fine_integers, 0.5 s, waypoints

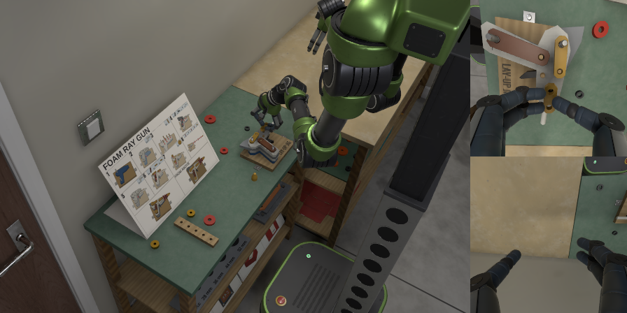R 421 -460 297, 23 -11 -97, -7 99 -13, 86, tips 0 -52 145, 12 52 147, -12 51 146. L 445 -126 89, 6 2 -100, 100 3 6, 8, tips 0 13 130, 12 -12 131, -12 -12 131. Base. Camera -116 1025 1281, 35 -59 -73, -84 -54 3
42133,-46030,29710,-1283,29034,-1714,8642,0,-5228,14511,1152,5162,14670,-1152,5087,14647,44533,-12551,8886,21628,22340,921,830,0,1331,12971,1151,-1214,13064,-1152,-1204,13107,0,0,0

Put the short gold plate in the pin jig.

42149,-46014,29750,-1287,29031,-1730,8653,0,-5184,14506,1152,5116,14664,-1152,5152,14644,44417,-12969,8479,21862,22028,834,0,0,931,12771,1152,-1073,13012,-1152,-966,13095,8,36,1
